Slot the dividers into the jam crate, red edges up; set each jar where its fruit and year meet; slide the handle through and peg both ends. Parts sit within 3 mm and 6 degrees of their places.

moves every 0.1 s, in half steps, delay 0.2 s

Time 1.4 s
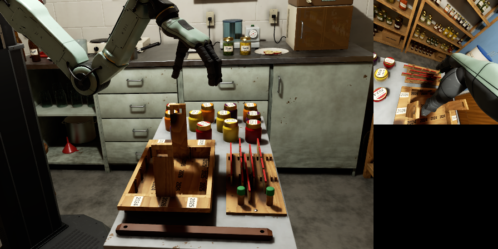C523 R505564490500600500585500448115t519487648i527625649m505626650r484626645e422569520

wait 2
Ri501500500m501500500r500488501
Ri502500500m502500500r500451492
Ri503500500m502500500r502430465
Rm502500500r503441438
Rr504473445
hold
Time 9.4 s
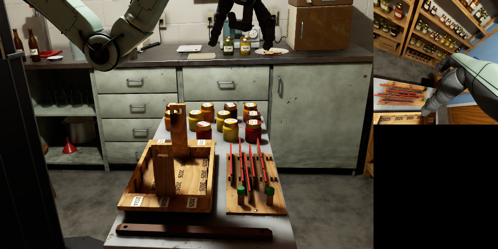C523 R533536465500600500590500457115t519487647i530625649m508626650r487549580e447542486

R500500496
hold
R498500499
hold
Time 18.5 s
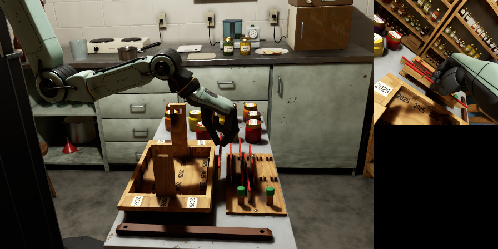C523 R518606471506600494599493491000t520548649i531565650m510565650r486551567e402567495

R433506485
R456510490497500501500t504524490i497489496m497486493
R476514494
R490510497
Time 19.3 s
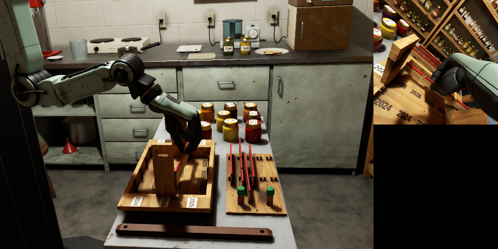C523 R496608466506599491599493492000t519548648i530566650m507564650r486551567e383570500

R499500502502500501500
R499502502504494502500
R500504500504492500500
R500508500504496500500
R499510502
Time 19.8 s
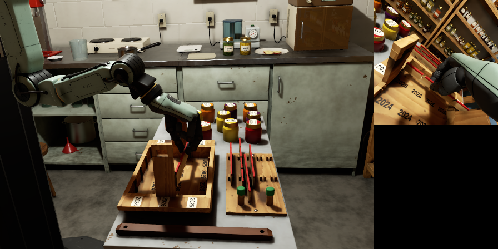C523 R496608466506600493600494495000t520548648i530566650m507564650r486551567e384570500

R499510502
R500510500
R500510500
R501508503
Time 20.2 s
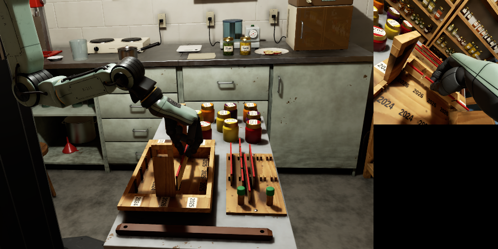C523 R495610467505600494600494495000t520548648i530566650m507564650r486551567e384570500

R502504505
R501504503503500499500
R499508497508500498500
R499510497510500498500
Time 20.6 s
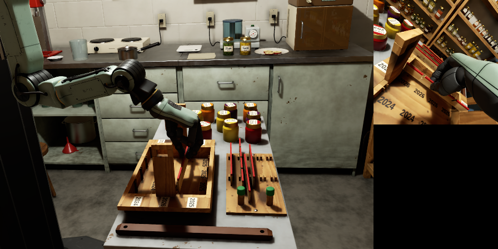C523 R496612467505600495600494495000t519548648i530566650m507564650r486551567e384570500

R499510497
hold
R500504500
R500502500
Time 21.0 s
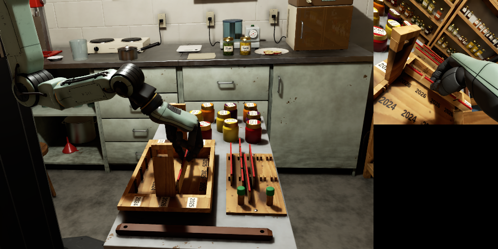C523 R496614467506600499600494495000t520548648i530566650m507564649r486551567e384570499

hold
Rt503524491i498488495
hold
hold
R500490500
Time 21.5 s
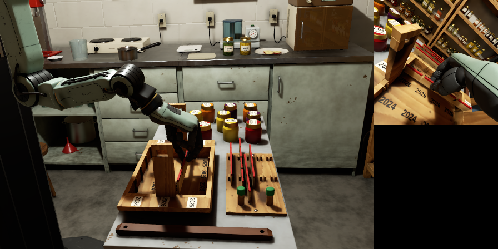C523 R496614467506600499600494495000t519548649i531566650m507564649r486551567e384570499

R500478500
R501470498
R501470498
R501482498503498499500
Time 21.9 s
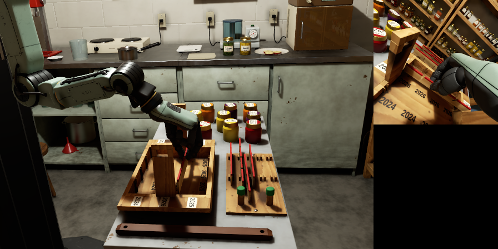C523 R496612467506600499600494495000t519547649i531565650m507564650r486551567e384570499

R499496497505498498500
R500500496505498498500
hold
R500500500500500500500
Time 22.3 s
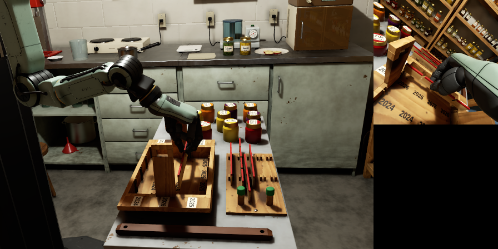C523 R496608467507600501600493496000t519547649i531565650m507564650r486551567e385570499

hold
hold
hold
R500500500496500500500
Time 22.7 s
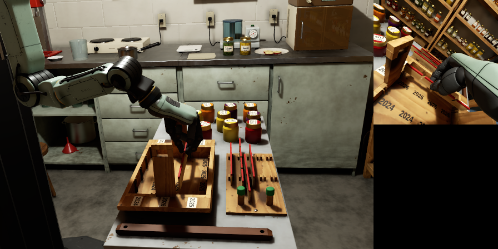C523 R496608466507600502600493496000t519547649i531565650m507564650r486551567e386570499

R501502503490500502500
R500504504490502502500
R500508504
R499510502498500499500
